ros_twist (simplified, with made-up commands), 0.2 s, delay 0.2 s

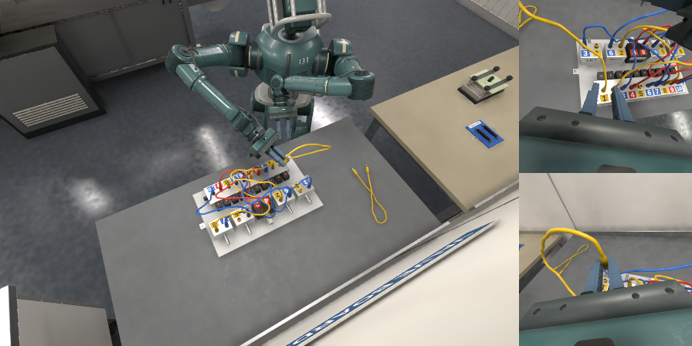R 538 15 1141, 50 79 -36, 85 -53 0, 11. L 373 10 1080, 66 16 -73, 25 -97 1, 23. Base. Camera 1060 -34 1955, -50 -4 -87, -10 100 1

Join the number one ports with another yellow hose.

right_twist: {linear: {x: 0.008, y: 0.108, z: -0.222}, angular: {x: 0.00, y: 0.00, z: 0.00}}
right_gripper: {position: 0.000}
left_twist: {linear: {x: -0.009, y: 0.100, z: 0.240}, angular: {x: 0.01, y: 0.18, z: -0.40}}
left_gripper: {position: 0.023}
cmd_vel: {linear: {x: 0.000, y: 0.000}, angular: {z: 0.00}}
